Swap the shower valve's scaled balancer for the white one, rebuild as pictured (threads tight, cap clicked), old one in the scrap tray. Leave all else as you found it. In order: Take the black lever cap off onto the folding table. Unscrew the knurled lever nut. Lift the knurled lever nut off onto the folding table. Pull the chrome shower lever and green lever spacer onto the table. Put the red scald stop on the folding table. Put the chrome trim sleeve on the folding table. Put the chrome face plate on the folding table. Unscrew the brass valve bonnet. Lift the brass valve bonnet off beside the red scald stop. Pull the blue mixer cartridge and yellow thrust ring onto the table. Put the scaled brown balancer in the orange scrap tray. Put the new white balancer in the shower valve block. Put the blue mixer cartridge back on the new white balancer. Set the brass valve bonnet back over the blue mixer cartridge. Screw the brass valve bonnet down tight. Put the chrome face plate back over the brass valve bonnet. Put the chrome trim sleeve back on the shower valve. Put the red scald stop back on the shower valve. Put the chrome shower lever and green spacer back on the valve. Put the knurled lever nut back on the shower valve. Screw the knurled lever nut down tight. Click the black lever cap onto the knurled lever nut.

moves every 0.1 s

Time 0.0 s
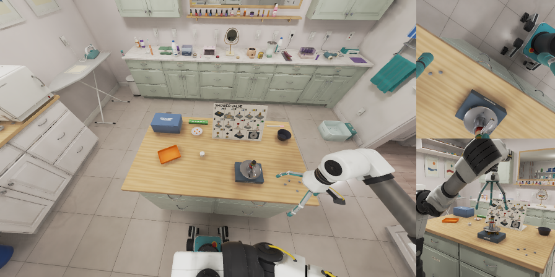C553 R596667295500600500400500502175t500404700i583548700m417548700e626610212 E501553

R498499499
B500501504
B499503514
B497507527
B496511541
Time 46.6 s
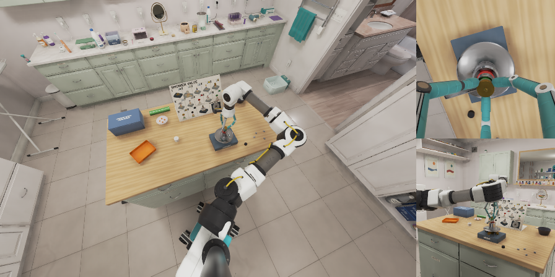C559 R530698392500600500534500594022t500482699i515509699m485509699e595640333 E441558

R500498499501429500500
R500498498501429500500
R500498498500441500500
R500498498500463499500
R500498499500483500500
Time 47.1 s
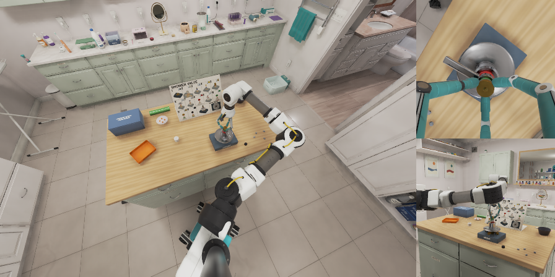C559 R530698392500600500457500590022t500482699i515509699m485508699e595643333 E441558

hold
hold
hold
R500498498500503500500t500511496i485490494m516492494
R500498498500509500500t500504499i495496498m505497498
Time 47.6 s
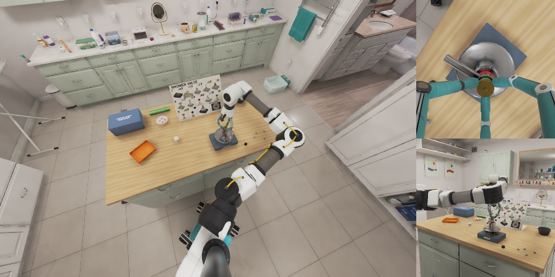C559 R530698392500600500453500588022t500482699i515509699m485509699e595643333 E441558

R500498498500527500500t500499500i501500500m499500500e499501501
R500498498500545500500t500499500i501501500m499500500
R500498499500559500500t500498500i501501500m499501500
R500498499500565500500t500498500i501501500m498501500
R500498498500567500500i501501500e499495500
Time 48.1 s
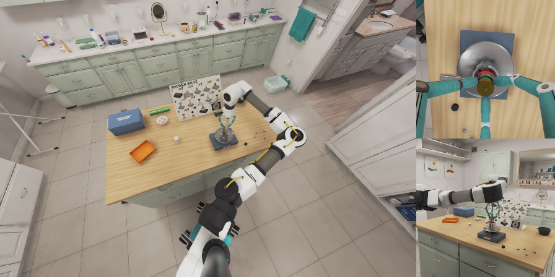C559 R530697392500600500512500599028t500479699i518510700m483510699e595641333 E441558

R499498498500567500500
R499498499500567500500i501501500
R500498499500567500500i501501500m499501500
R500498499500567500500t500499501i501501500e499494499
R500499498500567500500
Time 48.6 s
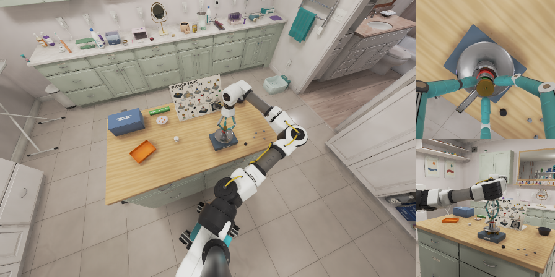C559 R530697392500600500592500538032t500478699i519512700m481511699e595638332 E441558

R500499498500567501500i501500500
R500498498500568501500e500492497
R500498498500568501500
R500498499500567500500e499493499
R500499499500567500500
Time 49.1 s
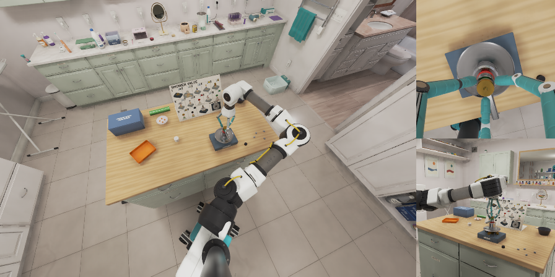C559 R530697392500600500584500446032t500477700i520511700m480511699e595635331 E441558

R500498499499567500500
R500498498499567500500e498491498
R500498499500564500500
R499499499500546500500
hold
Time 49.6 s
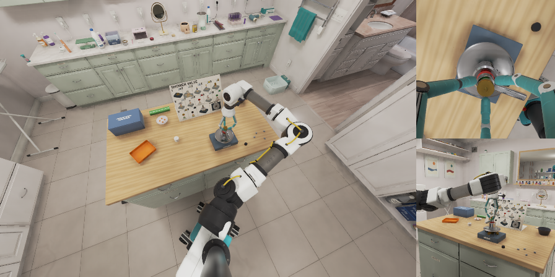C559 R530697392500600500514500401032t500477700i520511700m480511699e595630330 E441558

R500498498500509500500
hold
hold
hold
R499499499500499500500t500506500i495497500m504498500
R499499499500498500500
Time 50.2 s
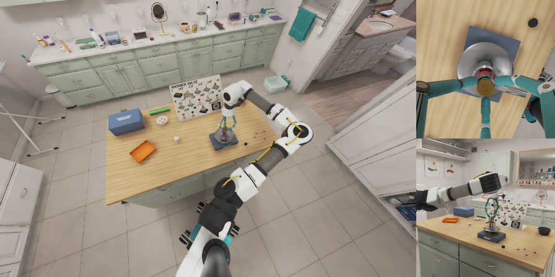C559 R530697392500600500511500401027t500480700i518510700m482510699e594629329 E441558

Rt500506500m504498500
Rt500502499i499499499m500499500
R500499498t500507497i491495496m508495497
R500499498500499500500t500513495i483490493m516491494
R500499498500494500500t500517494i478487491m522488491
R500499498500486500500
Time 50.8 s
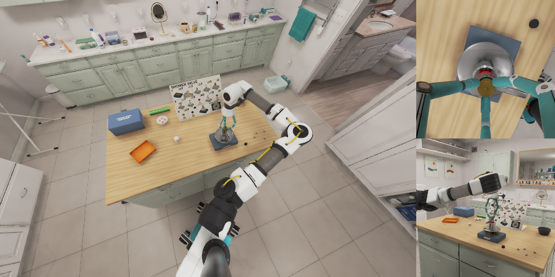C559 R530697392500600500514500401022t500484699i516509699m484509699e594629330 E441558

R500499498501469500500i479488492
R500499499501453500500e502512504
R500498498501441500500
R500498498500436500500t500513496i483489494m519492493
R500499498500434500500t500510497i486491495m516494495
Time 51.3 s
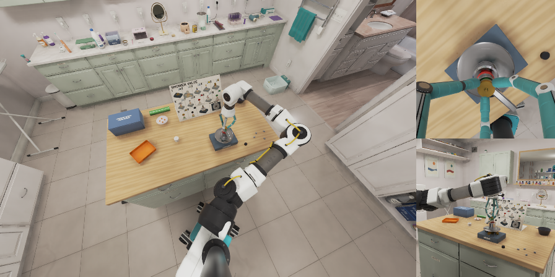C559 R529697392500600500570500428022t500484699i515509699m483509699e595633330 E441558

R500499499500434500500e500513505
R500499499500434500500
R500499499501434500500
R500498499501434500500
R500498498501434500500e500509503
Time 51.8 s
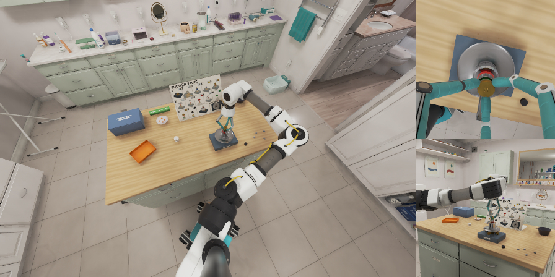C559 R530697392500600500599500515023t500483699i515509699m484510699e595637332 E441558

R500499498500434500500
R500499499500434500500
R500499499500434500500e499509504
R500499499501434500500
R500499499501434500500
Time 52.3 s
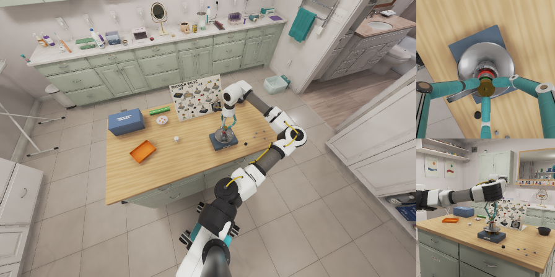C559 R530697392500600500546500589023t500483699i515509699m484510699e595640333 E441558

R500499499501434500500e500509503
R500499498500434500500t500511497i484491494m516492494
R500498499500437500500t500513496i481490493m518490493
R500496499500455499500t500515495i479489492m520489492
R500494499i478489492m521488492
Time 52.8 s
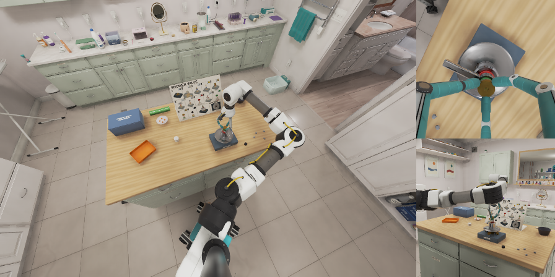C559 R530697392500600500460500591022t500484699i516509699m484510699e595643334 E441558

R499494498500491500500
R500496498500498500500
hold
hold
R500488499t500514496i480489492m521490492
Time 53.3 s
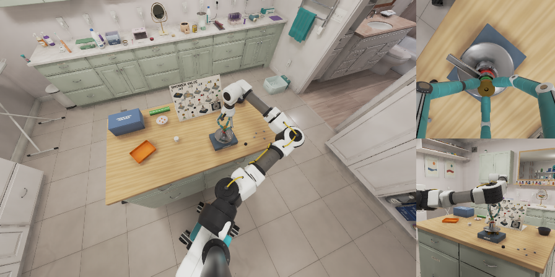C559 R530696392500600500453500588022t500484699i516509699m484509699e595643334 E441558

R498478499t500513496i481490493m519491493e496496504
R487474502500504500500t500512497i482491494m518492494e489486509
R473479505500508500500t500511497i483491494m517491494e481482517
R455492509500511500500t500510497i484492494m516492494e471491529
R442504513500513500500
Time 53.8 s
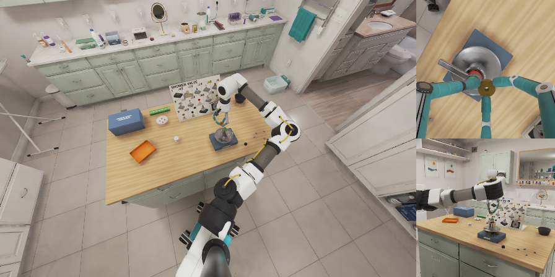C559 R520689394500600500461500592023t500484699i516510699m484510699e590638339 E441558

R437518514500513500500m515492494
R437527515500513500500t500509498m515492495
R440536513501513500500
R445542512501513501500
R452549510501513501500
